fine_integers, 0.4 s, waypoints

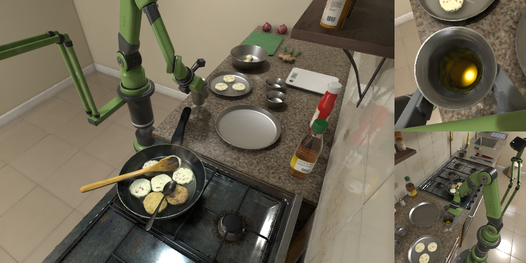R 295 59 975, 6 58 -81, 99 -10 0, 64. Camera 704 -659 1561, -36 62 -70, 87 50 -1
29484,5905,97457,-19693,-17769,-6409,6380

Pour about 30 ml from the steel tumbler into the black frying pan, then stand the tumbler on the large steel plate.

31346,2314,105279,-20884,-16248,-7178,4648
